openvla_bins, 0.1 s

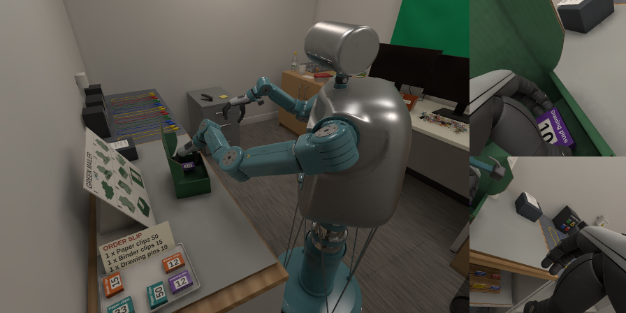R -11 -190 1249, -24 81 54, -96 -26 -4, 50, tips 14 14 124, 21 79 126, 4 79 125. L -217 31 1137, -6 70 71, 96 -17 24, 53, tips 15 -12 124, 21 -80 125, 4 -81 125. Base. Camera 1493, -1 -84 -54

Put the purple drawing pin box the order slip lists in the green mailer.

128 128 128 128 128 128 134 128 128 128 128 128 128 128 128 128 128 132 131 128 128 128 102 128 128 128 128 128 128 128 128 128 128 128 128
